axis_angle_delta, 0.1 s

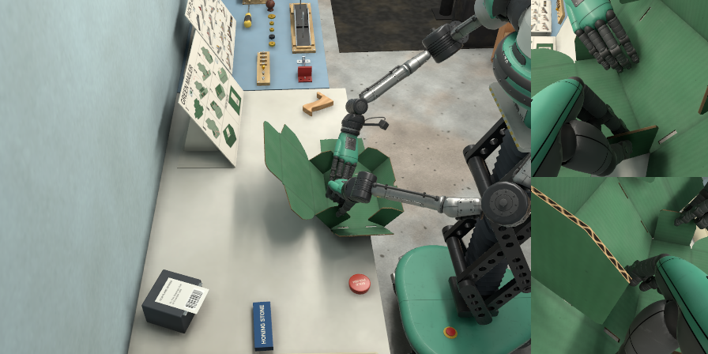R 472 -93 814, 34 3 -94, -1 100 3, 96, tips 13 -14 121, 22 106 124, 4 106 125, -13 107 122, -28 104 102. L 496 112 874, 26 1 -97, -5 100 0, 0, tips 13 -38 123, 18 -50 125, 6 -45 62, -10 -43 56, -22 -42 51. Base. Camera 661 1236 2085, 2 -72 -69, -100 0 -4

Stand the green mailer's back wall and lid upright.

right position: -0.1 -0.4 -1.6; rotation: -0.81 0.56 -0.17 1.0; gripper: 9.0; thumb: 0.6 0.6 0.2; index: 0.0 -1.5 0.3; middle: 0.0 0.0 0.0; ring: 0.0 0.0 0.0; little: 0.0 0.0 0.0
left position: -1.3 -0.1 -1.0; rotation: 0.11 0.97 0.22 2.3; gripper: 0.0; thumb: 0.4 -1.5 -0.5; index: 0.2 1.6 -0.7; middle: 0.0 0.1 0.1; ring: 0.0 0.0 0.0; little: 0.0 0.0 0.0
base: 0.0 0.0 0.0
